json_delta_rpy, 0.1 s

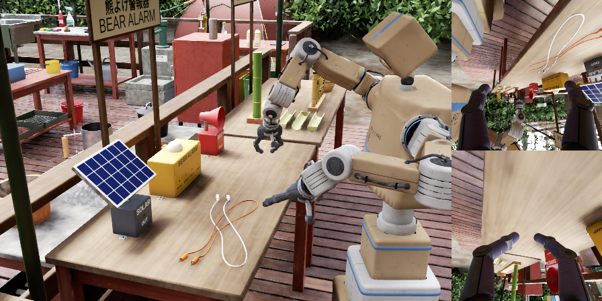R 420 -317 138, 6 -50 -86, 99 12 0, 24, tips 0 -21 146, 0 20 146. L 378 253 207, 16 -76 -63, 98 21 0, 126, tips 0 75 146, 0 -74 147. Base. Camera 519 1461 811, 3 -93 -35, -100 -3 -1

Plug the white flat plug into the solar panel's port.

{"right": {"position": {"x": -1.1, "y": -0.6, "z": 0.3}}, "left": {"position": {"x": -0.9, "y": -0.7, "z": 0.5}}, "base": {"forward": 2.3, "left": 1.7, "turn_left": 0.1}}
